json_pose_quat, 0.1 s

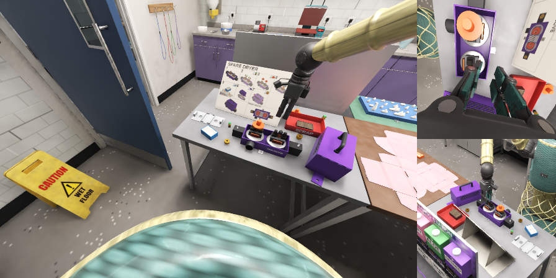R 718 -232 978, 0 0 -100, 91 -41 0, 28. Base. Camera 129 14 1362, 68 13 -73, 18 -98 0
{"arm": {"position": [0.718, -0.232, 0.978], "rotation": [0.001, 0.839, 0.544, -0.001], "gripper": 0.028}, "base": [0.000, 0.000, 0.000]}

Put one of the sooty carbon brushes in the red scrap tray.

{"arm": {"position": [0.681, -0.207, 0.952], "rotation": [-0.005, 0.801, 0.598, -0.003]}}
